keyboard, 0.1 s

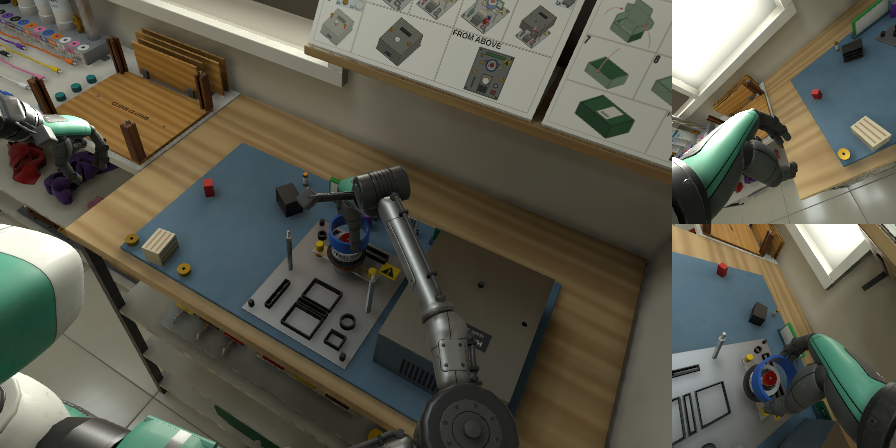R 50 672 594, 1 100 0, -16 0 99, 69, tips 15 1 125, 24 85 126, 6 84 125, -10 42 56, -22 41 51. L -438 641 691, 0 100 -1, -49 0 -87, 34, tips 15 -22 124, 24 -71 125, 6 -72 126, -10 -40 66, -22 -39 59. Base. Camera 811, 3 75 66, 100 -4 0

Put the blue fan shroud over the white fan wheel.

R> f9 x15
